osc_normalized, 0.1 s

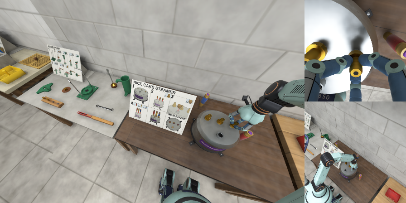R 412 -115 205, 0 1 -100, -32 -95 -1, 13, tips 0 -13 146, 13 7 145, -12 8 145. Base. Camera 44 235 723, 56 20 -81, 34 -94 0

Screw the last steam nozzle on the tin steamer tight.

[0.000, 0.000, 0.000, 0.000, 0.014, -0.327, 1.00, 0.000, 0.000, 0.000, 0.000, 0.000, 0.000, 0.000, 0.000, 0.000, 0.000, 0.000, 0.000]
